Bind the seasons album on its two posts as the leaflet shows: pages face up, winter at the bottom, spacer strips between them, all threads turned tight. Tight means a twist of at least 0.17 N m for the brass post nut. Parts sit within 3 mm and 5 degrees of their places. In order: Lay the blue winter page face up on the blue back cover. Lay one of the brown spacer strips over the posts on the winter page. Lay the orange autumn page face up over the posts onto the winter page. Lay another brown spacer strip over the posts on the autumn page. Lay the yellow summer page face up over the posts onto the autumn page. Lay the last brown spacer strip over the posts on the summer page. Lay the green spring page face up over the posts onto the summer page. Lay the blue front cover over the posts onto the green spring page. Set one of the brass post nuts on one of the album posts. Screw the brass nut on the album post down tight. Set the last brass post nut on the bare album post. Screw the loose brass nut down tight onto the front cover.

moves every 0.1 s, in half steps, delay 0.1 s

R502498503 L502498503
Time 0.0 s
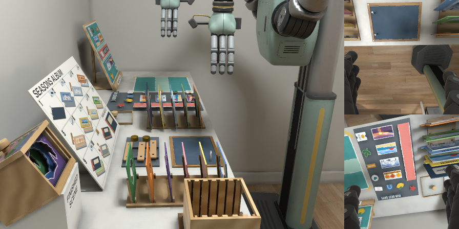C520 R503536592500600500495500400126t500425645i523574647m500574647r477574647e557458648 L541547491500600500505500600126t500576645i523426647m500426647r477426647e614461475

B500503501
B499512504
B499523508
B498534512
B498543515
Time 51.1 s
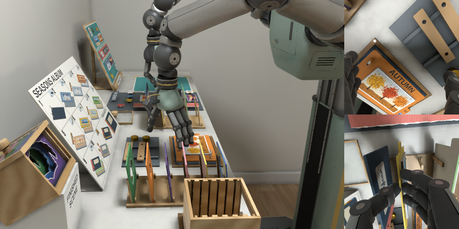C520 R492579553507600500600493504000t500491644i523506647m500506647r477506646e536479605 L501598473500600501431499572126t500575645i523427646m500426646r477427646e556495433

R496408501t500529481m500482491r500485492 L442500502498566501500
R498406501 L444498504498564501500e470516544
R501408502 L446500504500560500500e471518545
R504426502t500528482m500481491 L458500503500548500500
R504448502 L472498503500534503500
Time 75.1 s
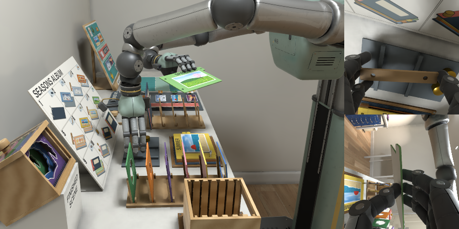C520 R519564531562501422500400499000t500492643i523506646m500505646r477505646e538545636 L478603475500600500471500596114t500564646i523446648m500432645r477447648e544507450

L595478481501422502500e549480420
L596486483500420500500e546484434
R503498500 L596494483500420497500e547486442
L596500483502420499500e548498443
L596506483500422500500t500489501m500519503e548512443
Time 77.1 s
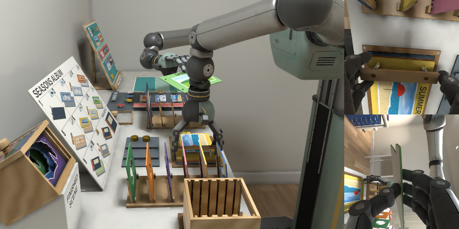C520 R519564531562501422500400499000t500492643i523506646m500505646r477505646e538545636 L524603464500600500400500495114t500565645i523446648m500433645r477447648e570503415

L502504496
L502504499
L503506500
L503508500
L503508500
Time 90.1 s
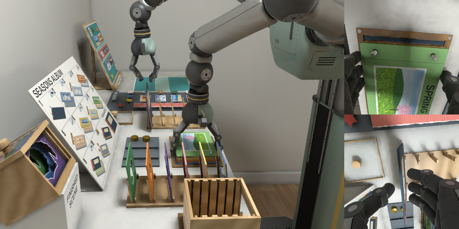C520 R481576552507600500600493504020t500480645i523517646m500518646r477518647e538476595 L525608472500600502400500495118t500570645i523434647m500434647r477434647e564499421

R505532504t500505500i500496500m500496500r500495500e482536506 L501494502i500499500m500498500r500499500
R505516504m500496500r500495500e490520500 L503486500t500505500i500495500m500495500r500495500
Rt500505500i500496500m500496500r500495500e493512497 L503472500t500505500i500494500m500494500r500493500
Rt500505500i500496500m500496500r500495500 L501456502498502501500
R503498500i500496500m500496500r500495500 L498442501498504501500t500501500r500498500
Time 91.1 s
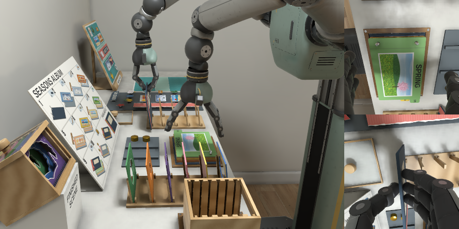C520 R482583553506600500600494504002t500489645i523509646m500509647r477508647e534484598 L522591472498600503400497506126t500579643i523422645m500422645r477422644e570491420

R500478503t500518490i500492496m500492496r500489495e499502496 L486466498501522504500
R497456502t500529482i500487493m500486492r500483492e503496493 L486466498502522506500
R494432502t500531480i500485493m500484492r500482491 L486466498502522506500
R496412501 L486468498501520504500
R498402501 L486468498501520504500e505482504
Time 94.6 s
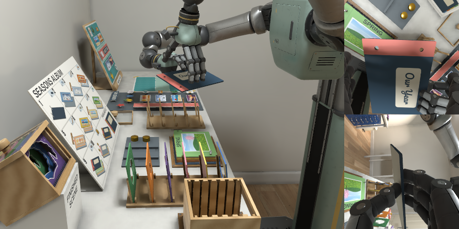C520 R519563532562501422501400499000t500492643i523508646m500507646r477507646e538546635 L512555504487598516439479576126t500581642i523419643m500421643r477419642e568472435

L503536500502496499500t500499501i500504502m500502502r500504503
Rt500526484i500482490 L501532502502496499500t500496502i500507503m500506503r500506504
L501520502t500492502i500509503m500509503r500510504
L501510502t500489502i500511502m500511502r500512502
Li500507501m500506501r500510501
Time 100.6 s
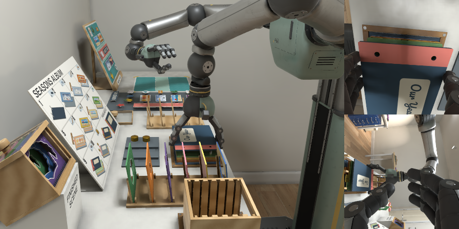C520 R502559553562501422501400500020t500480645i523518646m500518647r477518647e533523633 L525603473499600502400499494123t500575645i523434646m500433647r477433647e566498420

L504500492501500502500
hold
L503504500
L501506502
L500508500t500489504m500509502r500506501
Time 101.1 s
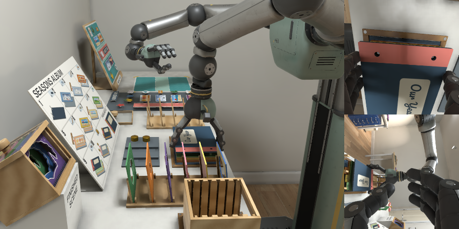C520 R502559553562501422501400500020t500480645i523518646m500518647r477518647e533523633 L525604471498600503400498494123t500575645i523434646m500433647r477433647e568498419

L502510499
L503510500e496520498
L503508500e498526494
L503506500e496520498
L501502502
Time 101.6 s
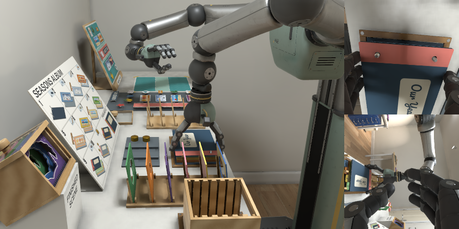C520 R502559553562501422501400500020t500480645i523518646m500518647r477518647e533523633 L525607471498600503400498494123t500575645i523434646m500434647r477434647e567501418

hold
hold
L503496500t500490504i500504502m500506502r500503501
Lt500496502i500502501m500502501r500501501
L503494500t500501500i500499500m500499500r500499500
hold
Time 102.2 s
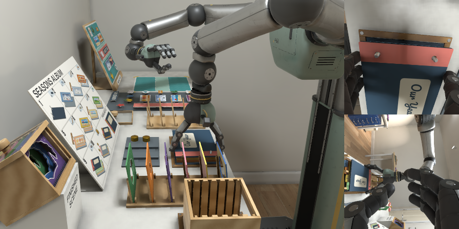C520 R502559553562501422501400500020t500480645i523518646m500518647r477518647e533523633 L525607471498600503400498494124t500575645i523434647m500434647r477433647e567502418

L501494502i500499500m500499500r500499500
L500492500t500501499i500499500m500499500r500499500
L500484500500498500500t500503498i500497500m500497500r500497500
L500476503500494500500t500497500i500502500m500501500r500501500
L491468509500484500500t500493501i500507500m500505500r500506500
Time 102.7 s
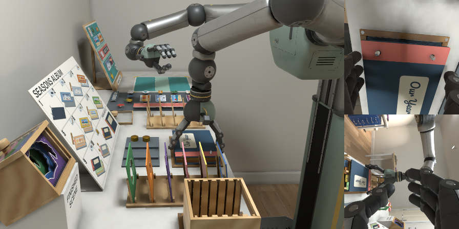C520 R502559553562501422501400500020t500480645i523518646m500518647r477518647e533523633 L525605471498600503400498493126t500577644i523431646m500431647r477431647e567501418

L479468515499470498500t500489501i500511500m500509500r500510500
L465480520498454497500t500489501i500511500m500511500r500511500
L457494526498444497500t500489500i500511500m500511500r500511500
L455500527498440497500t500490500i500511500m500511500r500511500
L455500527499438498500t500492499i500511500m500511499r500511499e460504546
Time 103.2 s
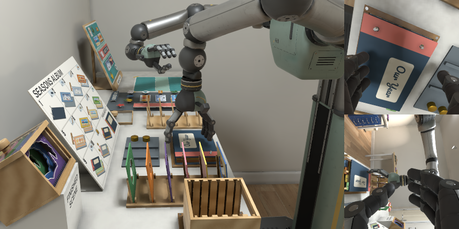C520 R502559553562501422501400500020t500480645i523518646m500518647r477518647e533523633 L518599476499600501408500461104t500565645i523444647m500443647r477443647e562500424

L455498527500438500500t500492499i500511500m500511499r500511499
L457498526498438501500t500492500i500512500m500511500r500511500
L457500526498438501500t500490500i500512500m500511500r500511500
L454500526500438500500t500489500i500512500m500511500r500512500
L456500524501438502500t500489500i500512500m500512500r500512500e471504545
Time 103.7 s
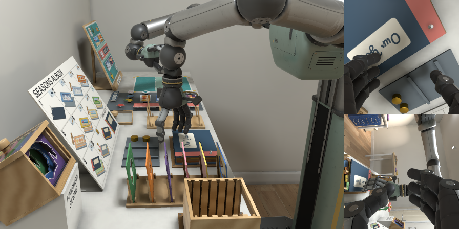C520 R502559553562501422501400500020t500480645i523518646m500518647r477518647e533523633 L505599483500600500446500416076t500553645i523461646m500459647r477460646e553502434

L457500526500438503500t500489500i500511500m500512500r500512500e473494549
R504498499 L457498526498440501500t500490500i500505500m500506500r500505500e473504549
L457498526500438500500t500490500i500504500m500505500r500505500e473514549
L454500526501438502500t500489500m500503500e473520552
L454500526501438502500t500488500m500503500e475508558
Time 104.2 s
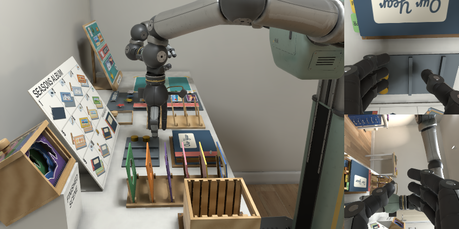C520 R502559553562501422501400500020t500480645i523518646m500518647r477518647e533523633 L492599490501600500502500400049t500539645i523474647m500472646r477473646e546503447

L456500524498438501500t500498499i500502500e477508561
L457498526498440501500t500495498i500504499m500504499r500504499e479518560
L460500526500440500500t500497500i500500501m500501500r500501500e480520564
L462498523500446500500t500498500i500501500e484510563
L472498515500458503500t500494499i500502499m500502500r500502500e487512551
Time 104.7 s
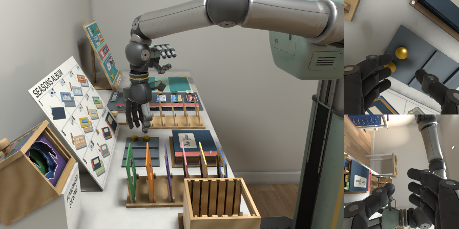C520 R502559553562501422501400500020t500480645i523518646m500518647r477518647e533523633 L479600497501600500556500417035t500530644i523477646m500477646r477477646e540506462

L484498509500472503500t500499501i500499500m500499501r500499501e491514536
L495498504t500499500i500499500m500501500r500500501e495510521
Lt500499500m500498500r500498500e498502511
L503498498500500500500t500499500i500499500m500499500
hold
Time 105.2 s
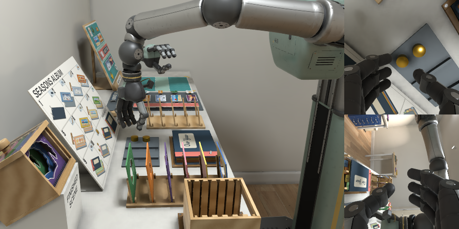C520 R502559553562501422501400500020t500480645i523518646m500518647r477518647e533523633 L474600500500600500573500432033t500527645i523477646m500477646r477476647e539507469

hold
hold
hold
L505500496
hold
L505498496
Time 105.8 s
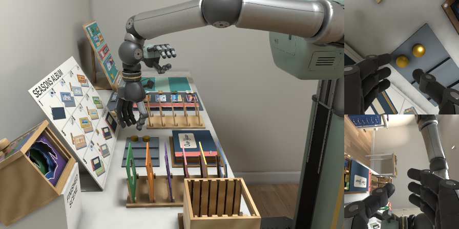C520 R502559553562501422501400500020t500480645i523518646m500518647r477518647e533523633 L474600499500600500573500432033t500526645i523476646m500476647r477475646e539507469

hold
L503498498
hold
L504504499
L504510499500502500500
L503520500501506502500
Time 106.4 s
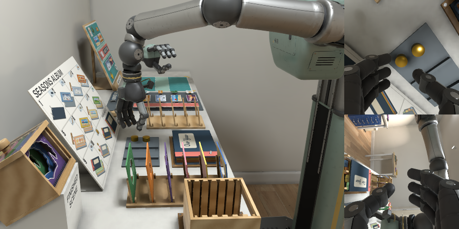C520 R502559553562501422501400500020t500480645i523518646m500518647r477518647e533523633 L474600499500600500573500432033t500526645i523476646m500476647r477475646e539508469

L503528500501508502500
L504532499500506500500
L504532499
L503524500t500497500i500503500m500503500r500503500
L504516499t500496500i500505500m500505500r500504500
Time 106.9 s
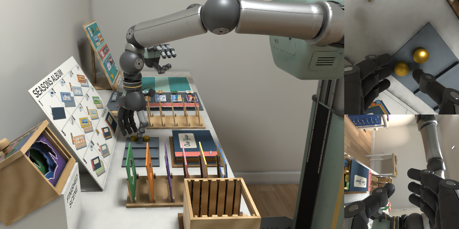C520 R502559553562501422501400500020t500480645i523518646m500518647r477518647e533523633 L474608499500600500570500429033t500526645i523476646m500476647r477475646e538512469

L504506499t500496500m500505500r500504500
Lt500496500i500505500m500505500r500504500
Lt500496500i500505500m500505500r500504500
Lt500496500r500504500
Lt500499500i500499500m500501500r500499500
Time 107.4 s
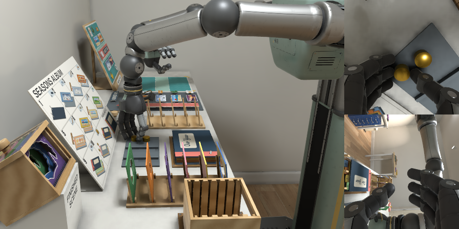C520 R502559553562501422501400500020t500480645i523518646m500518647r477518647e533523633 L474610500500600500570500429023t500522645i523482646m500481647r477480646e538514469

Lt500497499i500500499m500503499r500500499
L503494498t500493497i500502499m500505498r500502499
L503486498t500491497i500504499m500506498r500504499
L505470496
L508454494500498500500m500508498
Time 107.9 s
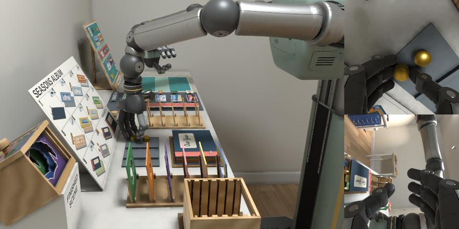C520 R502559553562501422501400500020t500480645i523518646m500518647r477518647e533523633 L474609499500600500570500429021t500519644i523485646m500481647r477483645e538513469

L518450484500492500500i500502500m500509497r500502500
L532454469500482500500m500510497e515468452
L548462453500474500500i500502500e524460434
L561468441500466500500m500511497r500501500e530466422
L568474436500464500500e538470416
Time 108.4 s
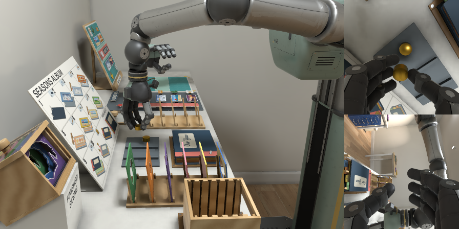C520 R502559553562501422501400500020t500480645i523518646m500518647r477518647e533523633 L481597494500600500578500438020t500518644i523488645m500480647r477486645e542504457

L568478436500464500500e543474420
L568484436500462500500e543484427
L569490435502460499500e548496423
L569496435502460499500e549504428
L568498434499462498500
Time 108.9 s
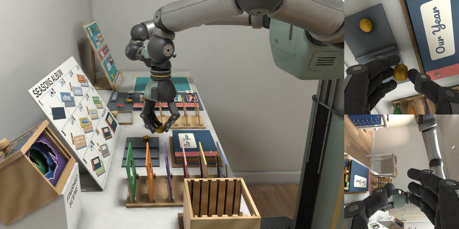C520 R502559553562501422501400500020t500480645i523518646m500518647r477518647e533523633 L499593476499600500595501469020t500518644i523489645m500480647r477486645e555498434

L564502439499466498500
L554508451500470500500
L538510467500480500500
L520510483499490498500
L506508495
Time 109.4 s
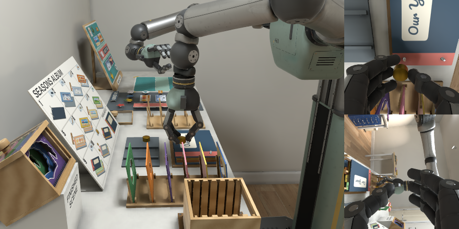C520 R502559553562501422501400500020t500480645i523518646m500518647r477518647e533523633 L514594462499600501600501498020t500518644i523489645m500480647r477486645e568500418

hold
L503498500500500500500
L503496500
hold
hold
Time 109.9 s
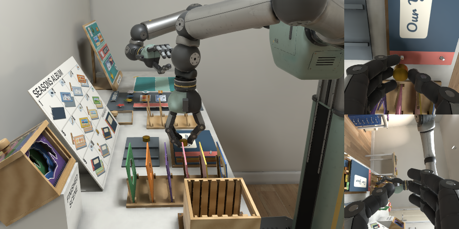C520 R502559553562501422501400500020t500480645i523518646m500518647r477518647e533523633 L515596461500600500600500500020t500518644i523489645m500480647r477486645e568501417

hold
L501500504
hold
L501498502m500512496
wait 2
L503500500500496500500
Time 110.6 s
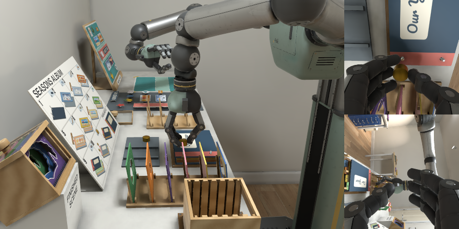C520 R502559553562501422501400500020t500480645i523518646m500518647r477518647e533523633 L514596462500600500600500500020t500518644i523489645m500481647r477486645e568501418

L502504503500492500500
L504508505500488500500
L504508505500488500500
L504508505500488500500
L504508505498488501500
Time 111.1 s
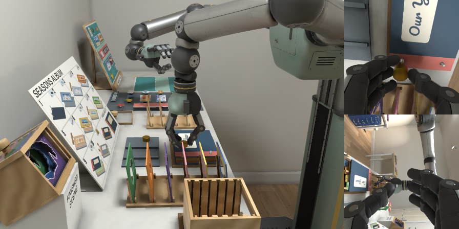C520 R502559553562501422501400500020t500480645i523518646m500518647r477518647e533523633 L515597462500600500600500508020t500518644i523489645m500481647r477486645e567502418

L504508505498488501500
L502508506501488502500
L502508506501488502500
L504508505500490500500
L504508502
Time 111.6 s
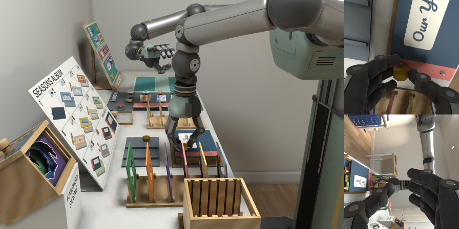C520 R502559553562501422501400500020t500480645i523518646m500518647r477518647e533523633 L515600463500600500598500519020t500518644i523489645m500481647r477486645e566504418

L503510500
L503510500e493498507
L503508500e493498507
L502504499
L503502500
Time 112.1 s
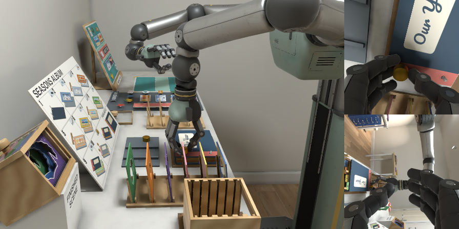C520 R502559553562501422501400500020t500480645i523518646m500518647r477518647e533523633 L515603464500600500598500521020t500518644i523489645m500481647r477486645e566505419

hold
hold
L502500499500550500500
L502500499500600500500
L502500499500618500500e496484508
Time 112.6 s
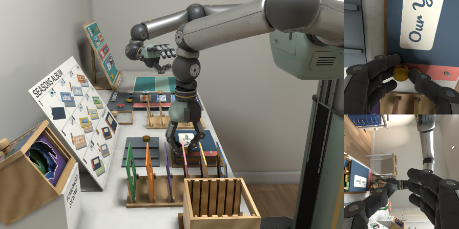C520 R502559553562501422501400500020t500480645i523518646m500518647r477518647e533523633 L515603464500600500600500496020t500519644i523489645m500481647r477486645e566505419

L502500499499618498500
L500500500499618498500
L499500498499620498500e492482513
L499500498500618500500
L500500500500620500500
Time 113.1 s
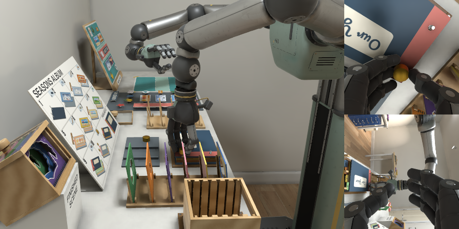C520 R502559553562501422501400500020t500480645i523518646m500518647r477518647e533523633 L515603463500600500540500408020t500519644i523489645m500481647r477486645e565500421

L500500500499620498500e495500504
L500500500499620498500
L500500500500618497500e496510501
L500500503500620500500
L500500503500618500500
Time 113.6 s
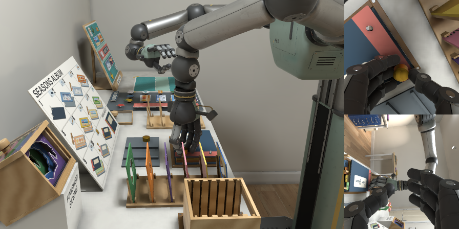C520 R502559553562501422501400500020t500480645i523518646m500518647r477518647e533523633 L515604463500600500435500424020t500519644i523489645m500481647r477486645e565499421

L500498503500620500500e493500507
L501500504499620498500
L501500504500618500500e494504505
L502500503500618500500
L502500503500618500500
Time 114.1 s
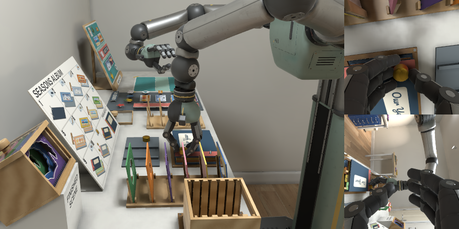C520 R502559553562501422501400500020t500480645i523518646m500518647r477518647e533523633 L514604463500600500403500526020t500519644i523489645m500481647r477486645e565499421

L502500503499620498500e495506504
L505500504499620498500t500495499m500509497
L504500502502618499500t500499500m500503499
L504500502502620499500t500501500m500499500e497508500
L504500502500618500500i500499500r500499500
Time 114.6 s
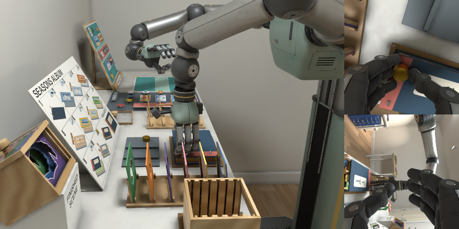C520 R502559553562501422501400500020t500480645i523518646m500518647r477518647e533523633 L514604464500600500482500598021t500519644i523489645m500480647r477486645e565498422

L506500501500602500500t500501500i500498500r500498500
L503498500500520500500t500501500m500500499
L501496502500430500500t500503500i500496500m500498500r500496500
L500496500500390500500t500506500i500492501m500495500r500493501
L500498500498382501500i500490501r500492501
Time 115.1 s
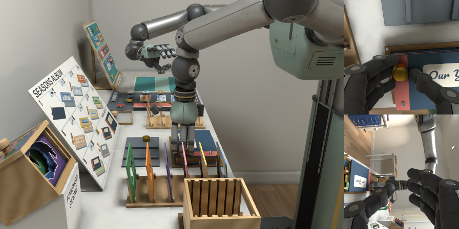C520 R502559553562501422501400500020t500480645i523518646m500518647r477518647e533523633 L515604464500600500499500600026t500521644i523486645m500478647r477484645e565500421

L502498499498380501500i500492501m500498499e496512501
L502498499501380502500i500495501e497506502
L502498499501380502500i500497500
L502498499500382500500r500499500
L502498499500382500500i500499500e496514501
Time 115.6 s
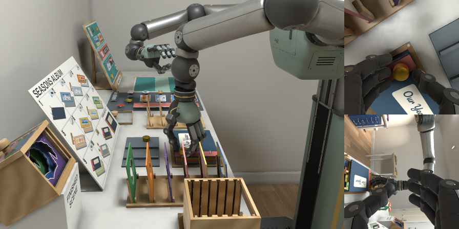C520 R502559553562501422501400500020t500480645i523518646m500518647r477518647e533523633 L514604464500600500409500542033t500526644i523476646m500475646r477477646e565503419

L502498499498382501500
L503496500498382501500e495508504
L504498499500382500500e498504501
L503498500501382502500e498494504
L503496500500380503500e496494505
